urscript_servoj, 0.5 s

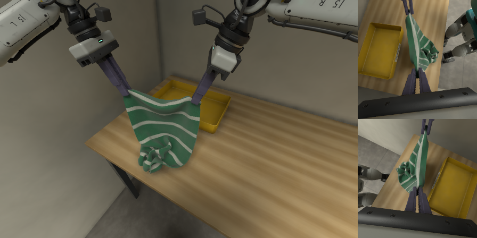R joints 111 22 -98 81 -62 75 -27, 511 -11 1056, 4 34 -94, 99 -10 0, 8. L joints 92 42 -69 73 -77 103 -60, 535 226 1054, -3 -33 -94, -100 10 0, 11. Torso joints 347. Base. Head 6 45. Camera 151 8 1318, 71 7 -70, 10 -100 0
servoj([1.9456, 0.3894, -1.7178, 1.4117, -1.0765, 1.3153, -0.4798]) # right
rq_move(240) # right
servoj([1.6100, 0.7362, -1.2054, 1.2764, -1.3440, 1.7920, -1.0441]) # left
rq_move(234) # left
set_torso([0.347])
set_base([0.000, 0.000, 0.0000])
set_head([0.0983, 0.7812])

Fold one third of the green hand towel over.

servoj([2.0752, 0.4846, -1.6505, 1.4229, -0.9760, 1.4980, -0.5322]) # right
rq_move(239) # right
servoj([1.8025, 0.6933, -1.2398, 1.3437, -1.1983, 1.8540, -0.8150]) # left
rq_move(245) # left
set_torso([0.348])
set_base([0.000, 0.000, -0.0003])
